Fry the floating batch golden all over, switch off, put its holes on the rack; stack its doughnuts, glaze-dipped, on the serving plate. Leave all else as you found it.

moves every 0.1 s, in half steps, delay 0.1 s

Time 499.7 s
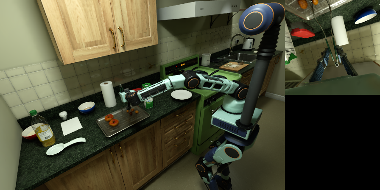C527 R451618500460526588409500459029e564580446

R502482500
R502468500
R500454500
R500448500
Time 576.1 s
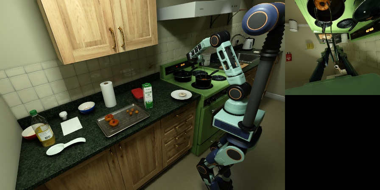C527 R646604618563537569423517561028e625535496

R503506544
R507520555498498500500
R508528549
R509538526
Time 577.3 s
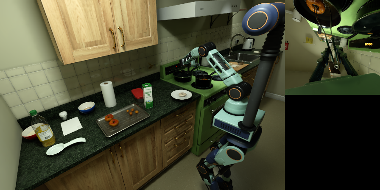C527 R639622636571533563430546555028e613558518

R481518512491500486500
R492508507495500493500
hold
R500498500500498500500
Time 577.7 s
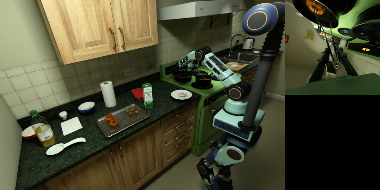C527 R636625638573531561433553552028e610563521

hold
hold
R500500498500500500490
R500500498500500500490
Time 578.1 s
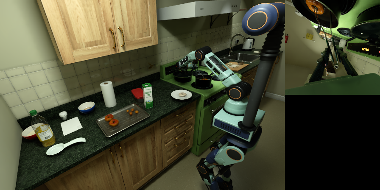C527 R636625638572531561433553552027e610562521

R500500500500500500490
R500498500500502500495
hold
R500500500500500500500
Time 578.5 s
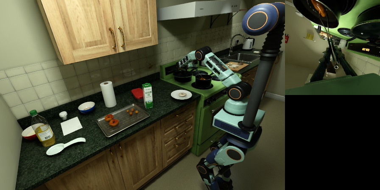C527 R636625638573531561434553552017e610562521

hold
hold
R500496500
R500480500
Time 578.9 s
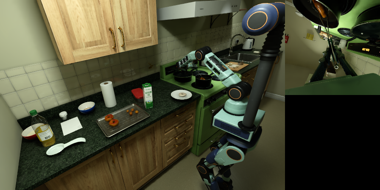C527 R636625638573531561433553552017e610562521

R500460500
R502442498502500502500
R507432495503500505500
R515428489506500509500
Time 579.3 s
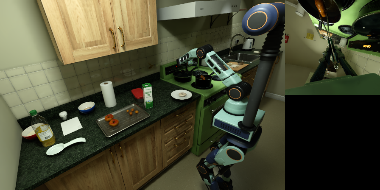C527 R637613637572532561432552553017e613557518

R522428484511500515500
R529430479513500517500
R534430474514500521500
R537428471514500523500
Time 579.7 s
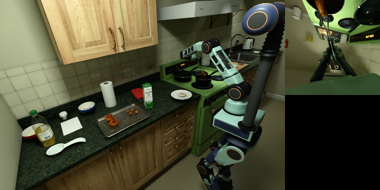C527 R642598633567536565426537556017e620544508

R541426468511500525500
R544428466507500526500
R544432466507500526500
R534446472506500520500
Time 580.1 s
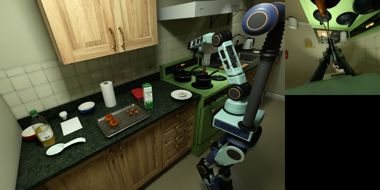C527 R652582626559543568421518558017e632533495

R523462480503500513500
R510482490500500508500
R504494499
R500500502
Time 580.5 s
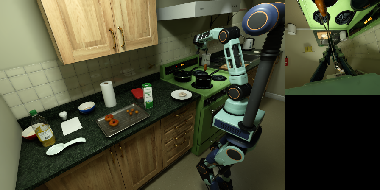C527 R655577623556547569419511558017e635530491

R498500502500500498500
hold
hold
hold
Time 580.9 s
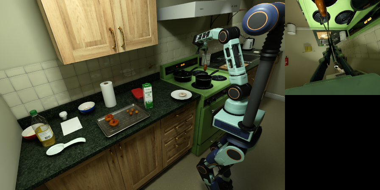C527 R655577624556546569419512558017e635530491

R497500504502498500500
R486502509504494503500
R471504521505488505500
R453506531507482508500
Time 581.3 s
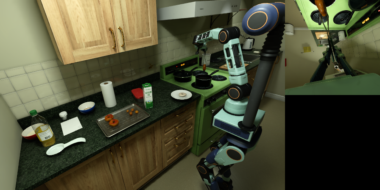C527 R652578626552546572416509554017e635530491

R437510538510476510500
R420512542512470513500e487502503
R403512543511466515500e483504503
R384514539513460517500e483504503
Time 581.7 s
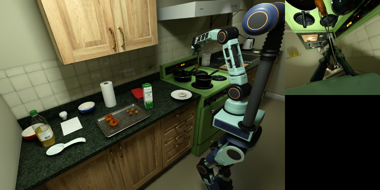C527 R634580635531543585407497535017e633531492

R371514530512456519500e483504503
R359514520510454522500e483504503
R350516505505450526500e483506503
R343516488503448525500e481506502
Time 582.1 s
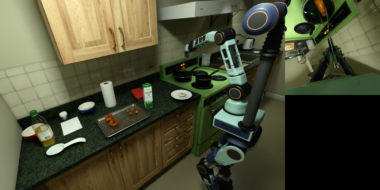C527 R604584639492540591402479501018e629532493

R346512472503448527500e482506500
R350514454499448526500e481506502
R357516440495448525500e482506500
R370510428493450525500e480506500
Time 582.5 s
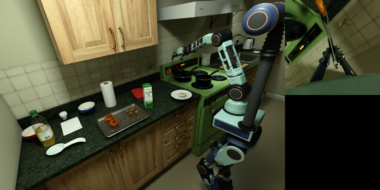C527 R571587630451535580415461465018e624534493

R388508421489454522500e482506500
R402508420488458520500e484506501
R422506424488462516500e485506501
R437504430491468514500e487504501
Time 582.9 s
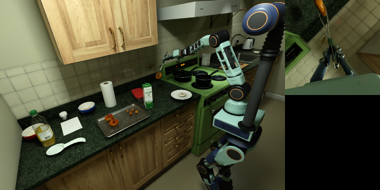C527 R550589613424531557436446445018e621535493

R451500439491474512500e490502500
R467500454492480509500e492504500
R480502469495486505500e494504501
R491500486
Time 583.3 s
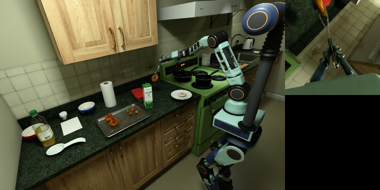C527 R542589602415529543449439439018e619535492

hold
hold
hold
hold
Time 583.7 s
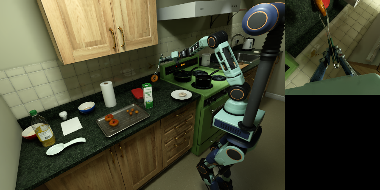C527 R541589602414528543449439439018e619535492

B500501500
B501503500
B501505500
B501507500
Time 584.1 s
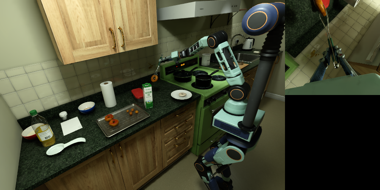C527 R540589601414528543449439439018e618535492

B501509500
B502510500
B502511500
B502513500
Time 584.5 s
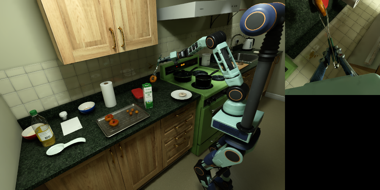C527 R537589599414528543449439439018e614535489

B503515501
B503517501
B503518500
B504520500
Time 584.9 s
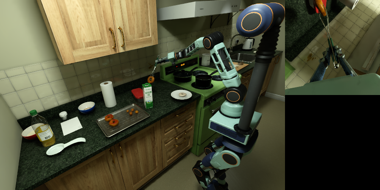C527 R530589595414528543449439439018e608535486

B504521500
B504523500
B504524500
B505526501
